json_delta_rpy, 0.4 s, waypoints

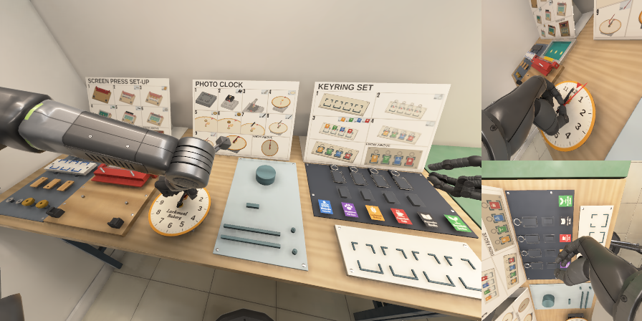R 497 -379 973, 55 67 -50, -32 -38 -87, 10, tips 15 35 124, 23 59 125, 6 59 125, -10 41 66, -22 39 60. L 417 226 878, 1 2 -100, -45 -89 -3, 0, tips 18 -36 106, 19 -53 108, 7 -45 63, -10 -43 56, -22 -42 51. Base. Head 10 32. Camera 173 14 1256, 72 15 -67, 17 -99 -3

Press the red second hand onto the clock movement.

{"right": {"position": {"x": 0.1, "y": 0.1, "z": 0.0}, "thumb": {"thumb_x": 0.1, "thumb_y": 0.3, "thumb_z": 0.0}, "index": {"index_x": 0.0, "index_y": 0.1, "index_z": 0.0}, "middle": {"middle_x": 0.0, "middle_y": 0.1, "middle_z": 0.0}, "ring": {"ring_x": 0.0, "ring_y": -0.3, "ring_z": 0.5}, "little": {"little_x": 0.2, "little_y": 0.1, "little_z": 0.0}}, "left": {"position": {"x": -19.4, "y": 25.3, "z": -17.4}, "rotation": {"roll": 0.2, "pitch": 0.1, "yaw": 12.3}, "thumb": {"thumb_x": 0.8, "thumb_y": -6.1, "thumb_z": -3.2}, "index": {"index_x": 1.0, "index_y": 5.5, "index_z": -3.3}, "middle": {"middle_x": 0.0, "middle_y": 0.3, "middle_z": 0.0}, "ring": {"ring_x": -0.3, "ring_y": 0.6, "ring_z": 0.1}, "little": {"little_x": 0.4, "little_y": 0.0, "little_z": 0.1}}, "head": {"pan": -0.1, "tilt": 0.0}}
